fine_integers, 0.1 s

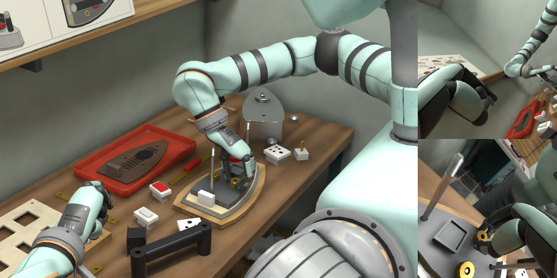R 433 -190 48, 1 -1 -100, -100 6 -1, 14, tips 13 25 104, 20 53 105, 5 52 104. L 451 132 166, 33 -78 -53, -20 48 -85, 0, tips 18 -37 67, 15 -39 104, 5 -37 62. Base. Camera -43 596 650, 49 -72 -49, -82 -58 3
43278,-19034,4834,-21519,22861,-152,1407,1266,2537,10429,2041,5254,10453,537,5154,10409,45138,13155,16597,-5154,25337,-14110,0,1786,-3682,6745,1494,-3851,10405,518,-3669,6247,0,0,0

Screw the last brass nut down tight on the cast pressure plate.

43178,-19121,4699,-15219,27435,-49,0,1403,3862,10032,1899,4734,10300,523,4792,10259,45053,13089,16623,-5149,25335,-14105,0,1784,-3696,6741,1491,-3933,10462,543,-3621,6226,-4,0,-1
